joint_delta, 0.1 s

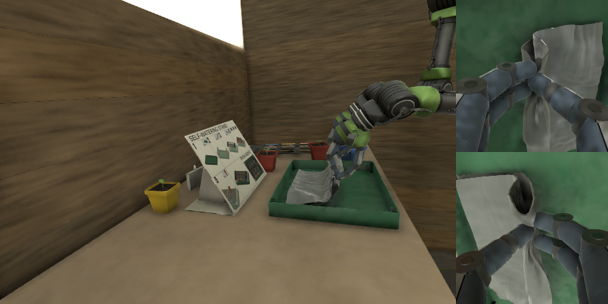R joints -34 6 93 -44 -64 -123, 551 -16 109, 26 -7 -96, -93 25 -27, 0, tips 0 -8 146, 12 9 147, -12 9 147. L joints 7 6 94 31 -52 138, 617 229 109, 26 -7 -96, 87 -42 26, 0, tips 0 5 145, 12 -5 146, -12 -6 147. Torso joints 736. Base. Camera 825 952 356, 14 -96 -22, -99 -13 -9

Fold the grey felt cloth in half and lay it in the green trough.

R465467485446518576501t500527484i500480490m500479490 L521451501560547429500t500476485i500519490m500520489 B500500500
